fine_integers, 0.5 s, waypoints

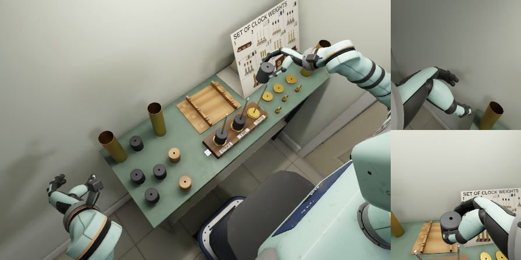R 420 -288 301, 31 64 -71, 90 -43 0, 38, tips 13 12 104, 20 63 105, 5 63 106. L 472 351 321, 62 -44 -64, -57 -82 0, 59, tips 13 -4 105, 20 -75 105, 5 -75 106. Base. Camera 186 235 866, 34 -31 -89, -65 -76 2
41957,-28845,30126,-21835,-13689,-9023,3821,1252,1201,10445,1959,6298,10528,505,6266,10552,47225,35074,32089,25142,-7915,11676,5852,1256,-380,10471,2023,-7466,10538,531,-7517,10575,0,0,0

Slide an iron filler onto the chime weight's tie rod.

40087,-30553,29083,-21836,-13675,-9039,2332,1684,4534,9430,1806,4612,10120,512,4605,9907,47123,35066,32145,25081,-8021,11681,5843,1257,-387,10473,2021,-7557,10533,483,-7572,10576,9,63,-7
